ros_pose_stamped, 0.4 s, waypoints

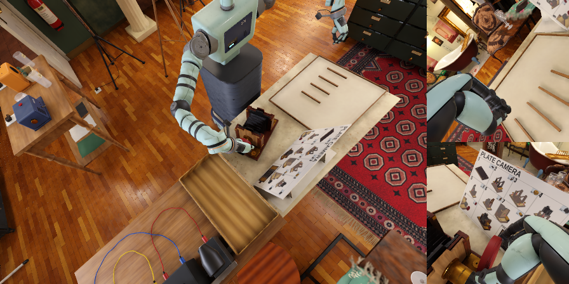R 536 -374 257, -39 37 -84, 89 37 -25, 36, tips 14 5 105, 12 69 105, 5 37 55. L 455 344 246, 0 0 -100, -99 16 0, 0, tips 12 -36 99, 20 -38 104, 6 -39 104. Base. Camera 804 -579 1037, -43 13 -89, 64 75 -20
right_pose: {position: {x: 0.5360, y: -0.3737, z: 0.2567}, orientation: {x: -0.558, y: -0.781, z: -0.040, w: 0.277}}
right_gripper: {position: 0.0355}
right_thumb: {thumb_x: 0.0137, thumb_y: 0.0047, thumb_z: 0.1047}
right_index: {index_x: 0.0122, index_y: 0.0687, index_z: 0.1051}
right_middle: {middle_x: 0.0052, middle_y: 0.0369, middle_z: 0.0554}
left_pose: {position: {x: 0.4550, y: 0.3443, z: 0.2463}, orientation: {x: -0.646, y: 0.763, z: 0.000, w: 0.003}}
left_gripper: {position: 0.0000}
left_thumb: {thumb_x: 0.0121, thumb_y: -0.0359, thumb_z: 0.0995}
left_index: {index_x: 0.0196, index_y: -0.0376, index_z: 0.1040}
left_middle: {middle_x: 0.0061, middle_y: -0.0389, middle_z: 0.1038}
base: {forward: 0.0000, left: 0.0000, turn_left: 0.000}

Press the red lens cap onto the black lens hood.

right_pose: {position: {x: 0.5380, y: -0.4085, z: 0.1719}, orientation: {x: -0.578, y: -0.751, z: -0.066, w: 0.312}}
right_gripper: {position: 0.0204}
right_thumb: {thumb_x: 0.0153, thumb_y: 0.0337, thumb_z: 0.1007}
right_index: {index_x: 0.0150, index_y: 0.0418, index_z: 0.0993}
right_middle: {middle_x: 0.0052, middle_y: 0.0369, middle_z: 0.0562}
left_pose: {position: {x: 0.4552, y: 0.3440, z: 0.2464}, orientation: {x: -0.646, y: 0.763, z: 0.001, w: 0.002}}
left_gripper: {position: 0.0029}
left_thumb: {thumb_x: 0.0111, thumb_y: -0.0267, thumb_z: 0.1014}
left_index: {index_x: 0.0222, index_y: -0.0434, index_z: 0.1059}
left_middle: {middle_x: 0.0041, middle_y: -0.0423, middle_z: 0.1060}
base: {forward: 0.0001, left: 0.0000, turn_left: 0.000}
